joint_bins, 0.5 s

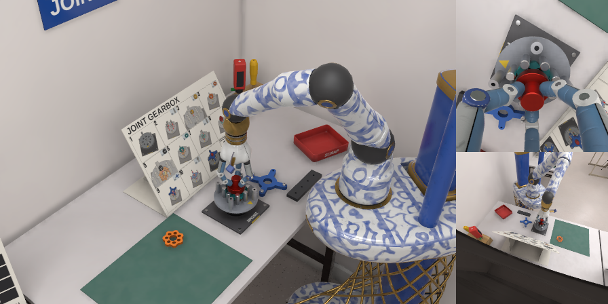R joints -38 37 -70 124 45 52 -7, 406 -116 119, -1 0 -100, 61 -79 -1, 23, tips 0 -19 146, 17 10 146, -17 10 146. Torso joints 580. Base. Camera 662 1025 1148, -16 -77 -62, -98 20 0

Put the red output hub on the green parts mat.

114 117 110 121 110 142 141 14 128 131 127 125 126 126 131 126 126 128 128 128 128
